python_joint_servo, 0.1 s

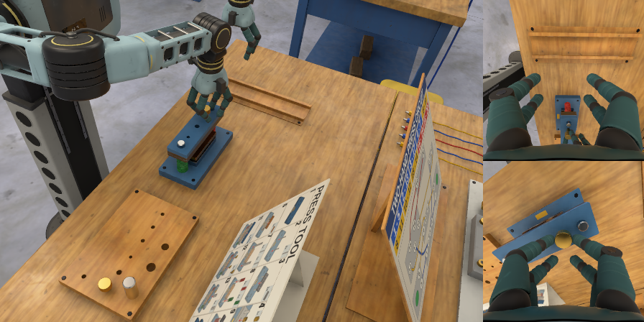R joints 100 9 -103 89 -80 79 -166, 435 39 141, 0 0 -100, 43 90 0, 24, tips 18 -20 131, 19 20 131, -19 18 131, -19 -17 131. L joints 112 70 -106 123 -82 90 52, 398 263 191, 0 0 -100, 100 1 0, 66, tips 19 41 131, 19 -41 131, -19 -41 131, -19 41 131. Torso joints 744. Camera 791 -629 803, -24 62 -74, 90 43 7
right.servo_j([1.746, 0.150, -1.792, 1.545, -1.389, 1.382, -2.905])
right.gripper.move(0.024)
right.move_thumb(0.018, -0.020, 0.131)
right.move_index(0.019, 0.020, 0.131)
right.move_middle(-0.019, 0.018, 0.131)
right.move_ring(-0.019, -0.017, 0.131)
left.servo_j([1.948, 1.218, -1.846, 2.144, -1.424, 1.568, 0.915])
left.gripper.move(0.066)
left.move_thumb(0.019, 0.041, 0.131)
left.move_index(0.019, -0.041, 0.131)
left.move_middle(-0.019, -0.041, 0.131)
left.move_ring(-0.019, 0.041, 0.131)
torso.move(0.744)

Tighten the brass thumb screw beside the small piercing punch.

right.servo_j([1.757, 0.163, -1.803, 1.569, -1.382, 1.372, -2.638])
right.gripper.move(0.021)
right.move_thumb(0.018, -0.018, 0.131)
right.move_index(0.019, 0.016, 0.130)
right.move_middle(-0.019, 0.017, 0.131)
right.move_ring(-0.019, -0.015, 0.131)
left.gripper.move(0.067)
left.move_thumb(0.019, 0.042, 0.131)
